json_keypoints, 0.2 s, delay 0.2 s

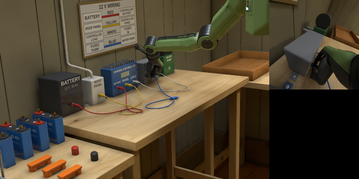R 480 -612 30, 29 -7 -95, -52 -85 -9, 2, tips 17 35 106, 18 59 109, 6 45 62, -10 43 56. Base. Camera 472 1386 530, 4 -96 -27, -100 -3 -6
{"arm": {"points": [445.6, -603.4, 144.8, 486.2, -602.3, 31.3, 474.6, -621.3, 29.2], "thumb": [17.3, 34.6, 105.8], "index": [18.1, 58.7, 108.9], "middle": [6.3, 45.3, 62.3], "ring": [-10.0, 43.0, 55.6]}, "base": [0.0, 0.0, 0.000]}

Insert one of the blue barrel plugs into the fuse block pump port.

{"arm": {"points": [445.5, -604.1, 143.3, 489.0, -597.4, 30.4, 471.2, -626.7, 27.1], "thumb": [17.3, 25.3, 106.5], "index": [17.1, 66.3, 107.4], "middle": [6.3, 44.3, 68.3], "ring": [-10.0, 41.0, 61.6]}}
